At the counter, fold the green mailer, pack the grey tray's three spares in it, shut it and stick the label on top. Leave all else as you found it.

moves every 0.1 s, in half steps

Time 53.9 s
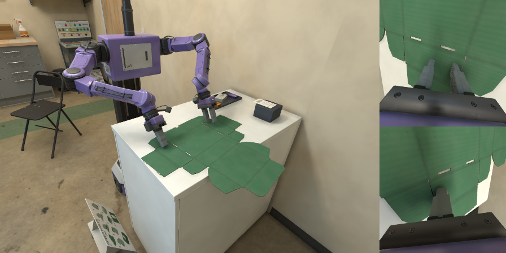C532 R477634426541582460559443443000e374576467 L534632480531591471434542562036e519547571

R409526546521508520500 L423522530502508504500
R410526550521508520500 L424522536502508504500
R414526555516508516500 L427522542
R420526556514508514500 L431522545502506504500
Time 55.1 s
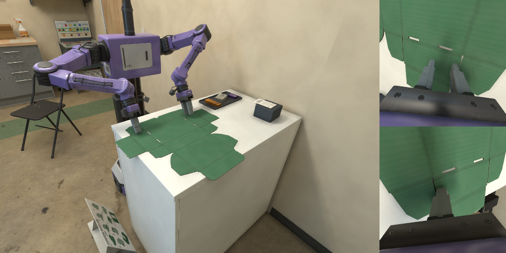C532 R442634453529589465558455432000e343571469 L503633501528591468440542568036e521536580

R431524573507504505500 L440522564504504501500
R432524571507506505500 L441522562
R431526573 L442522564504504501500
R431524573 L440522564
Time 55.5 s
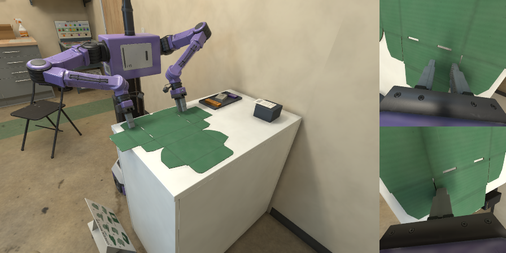C532 R432634463529589464556454431000e334570472 L495632510527590467442543569034e521533582

R440524564509504505500 L447522557504502503500
R452524550 L459522543504502503500
R470524532 L475522527
hold
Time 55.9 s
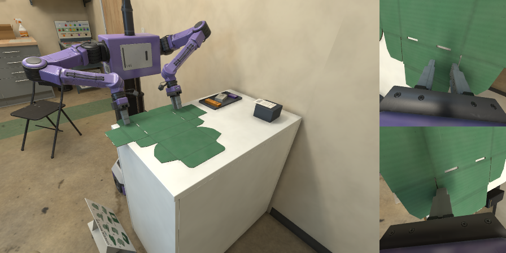C532 R425634470528589464555454430000e328569475 L488633516527591467443542570034e520532582

hold
R489522509 L493518509
hold
hold
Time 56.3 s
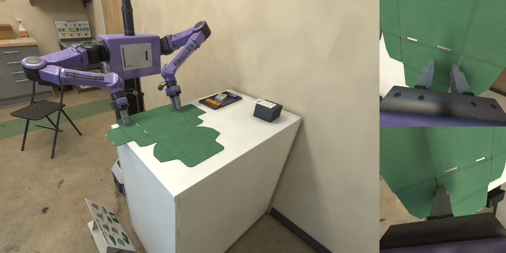C532 R424635471528589464555455430000e328569476 L487633517526591467443542571035e520532582

R511494507512500502500e511502493 L479490507500500500500
R537470507520498501500e526504483 L458464505498500496500
R586466507535492493500e562506468 L413458501491500491500
R631472504547490486500e589512456 L382464495482498486500
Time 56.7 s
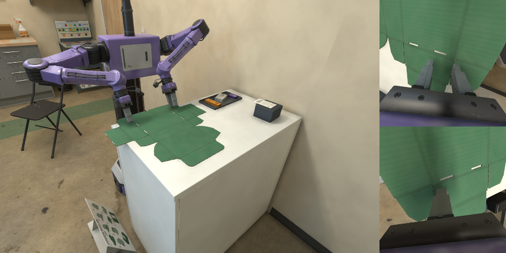C532 R431631472529593476556464426000e331569474 L479628518529589465444545569040e517530580

R660486504556488483500e615524455 L356478496478498485500
R672490504562488480500 L348488495476498483500
R674490506562486478500 L348496497476498483500
R672492506562488478500 L359510498478498485500
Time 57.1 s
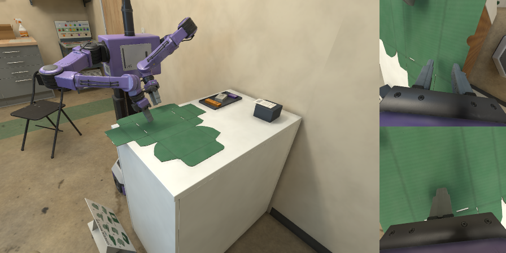C532 R459630474538592511560485421000e351574467 L455626516538581455448559562040e498527561

R654498505554488479500 L401540498485500490500
R629510504544490482500 L449566494
R585528503529494488500 L499564480
R545542502 L526540466
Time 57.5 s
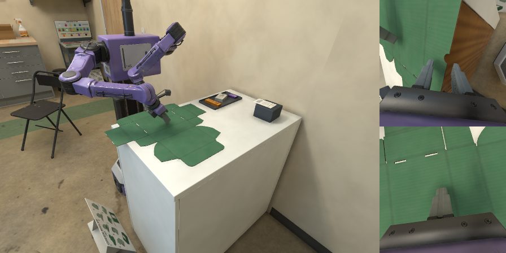C532 R479632475543583534563499422000e371580468 L446635514541577451451564559040e483533550

R514536500 L530492466501504508500
L521454473502510518500
L521432473503514526500
L530428464502516532500
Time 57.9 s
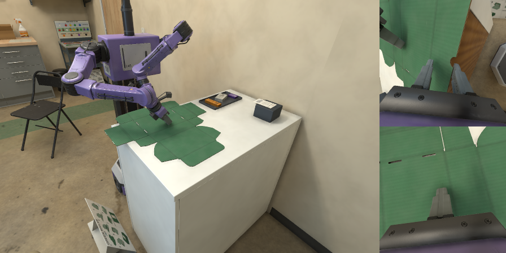C532 R480633475545582535563498422000e373582468 L450628510531581450448558562041e493531555

L540438451503516536500
L545450442505516538500
L551468437509514543500
L552484433514514547500
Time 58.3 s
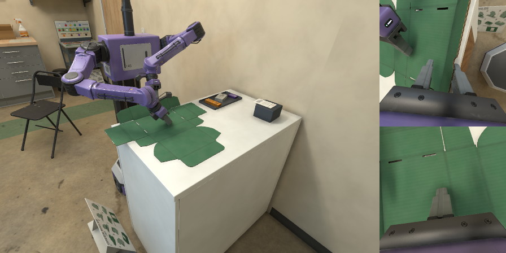C532 R480633474545582534563498422000e372582468 L456621502508587452442543569041e511532569

L553500437516512550500
L551510439516510550500
L549524441518506544500
L546534446519504536500
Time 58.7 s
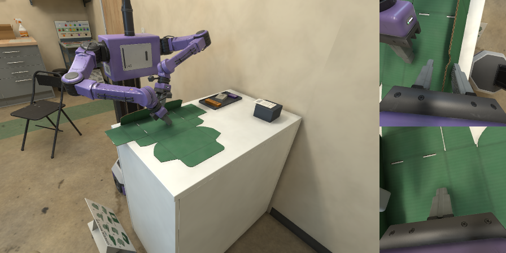C532 R480633474545582534563498422000e372582468 L464622493481590461437519575040e522543577

L535536457515502524500
L525532471512502517500
L516524480507500509500
L514526482507500505500
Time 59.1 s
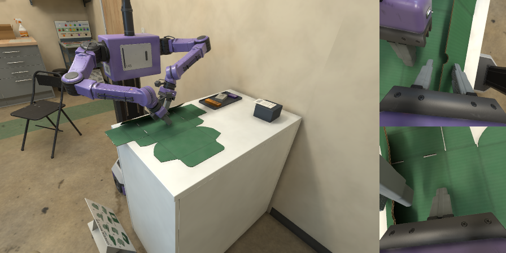C532 R480633475545582534563498422000e372582468 L467626490471590468436507577042e523551576

L514530482504500503500
L514534482504500503500
L514538482504498501500
L516542482504498501500
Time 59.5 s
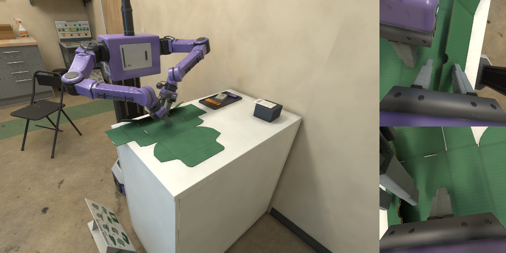C532 R479633475545583534563498422000e372582468 L467627489468590472436501577043e523553575

L516548482
L516550482502500500500
L514550482500500498507
hold
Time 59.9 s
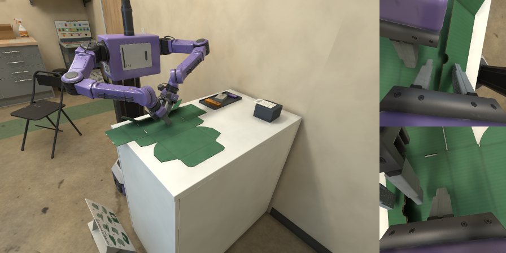C532 R479633475545583534563498422000e372582468 L468628488465590475436496577044e522555574

hold
hold
hold
R501516496502500502500
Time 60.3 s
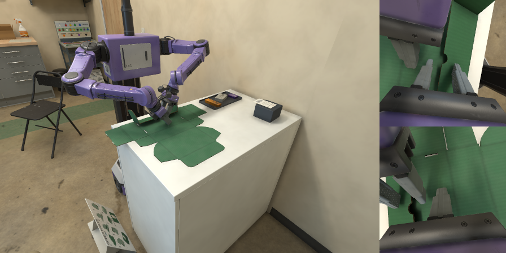C532 R479633475545583534563498422000e372582468 L468630488465590474436497577043e522556573

hold
hold
hold
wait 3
L507524491
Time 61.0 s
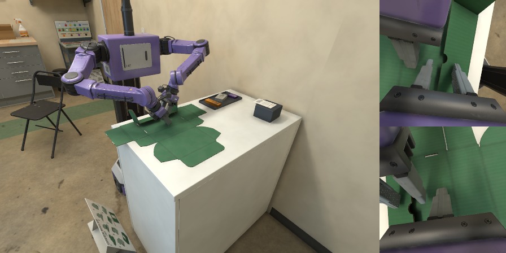C532 R479633475545582535563498422000e372582468 L468630488466590474436497577042e522556573

L502500500491500489500
L493474511482500482500
L479456529479500478500
L466448549484500482500
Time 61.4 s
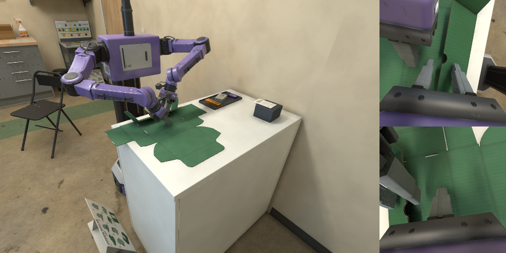C532 R479633475545582536563499422000e372582468 L467627489473591468436508576040e523551576

L454470570505500491500
L453496576526500501500
L461530555531500506500
L471548526
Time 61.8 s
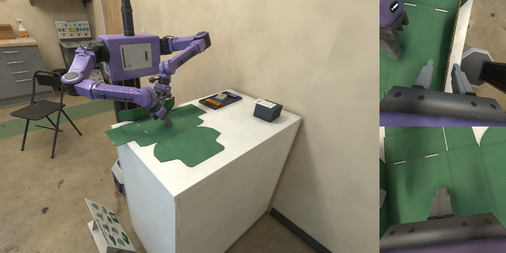C532 R479633475545582536563499422000e372582468 L460624500475593474436504576040e522545577

L482544504
hold
hold
hold
